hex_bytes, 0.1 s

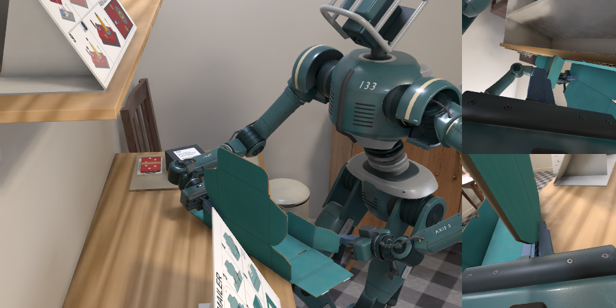R -45 820 1371, 60 27 -75, -78 1 -62, 3. L 283 851 1288, -59 31 74, -78 0 -62, 0. Base. Camera 1670, -1 42 91, 100 2 0

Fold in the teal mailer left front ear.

800800800800800800FFF80D8AA7E3800800800FEE7FF7FC801
